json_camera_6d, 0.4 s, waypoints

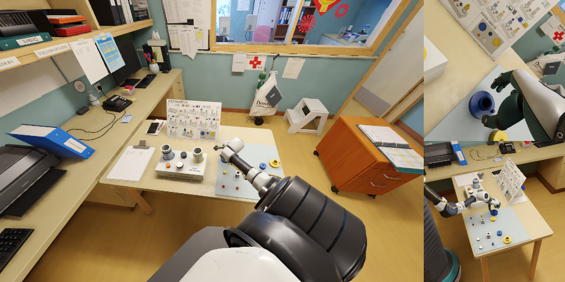R 97 88 949, 0 70 71, -13 -71 70, 58, tips 15 10 124, 24 83 125, 6 84 125, -10 41 66, -22 39 59. Base. Head -43 45. Camera 1562, 0 -70 -71
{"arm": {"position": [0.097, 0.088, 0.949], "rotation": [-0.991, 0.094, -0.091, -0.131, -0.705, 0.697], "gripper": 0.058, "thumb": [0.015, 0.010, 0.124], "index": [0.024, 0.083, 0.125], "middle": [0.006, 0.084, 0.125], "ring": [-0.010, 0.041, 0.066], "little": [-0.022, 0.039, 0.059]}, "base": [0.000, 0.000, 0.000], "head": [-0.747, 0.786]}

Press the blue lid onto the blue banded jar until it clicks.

{"arm": {"position": [0.095, 0.098, 0.961], "rotation": [-0.991, 0.094, -0.091, -0.131, -0.705, 0.697], "gripper": 0.043, "thumb": [0.015, 0.018, 0.124], "index": [0.023, 0.074, 0.125], "middle": [0.006, 0.075, 0.125], "ring": [-0.010, 0.041, 0.066], "little": [-0.021, 0.039, 0.058]}, "base": [0.000, 0.000, 0.001], "head": [-0.747, 0.786]}
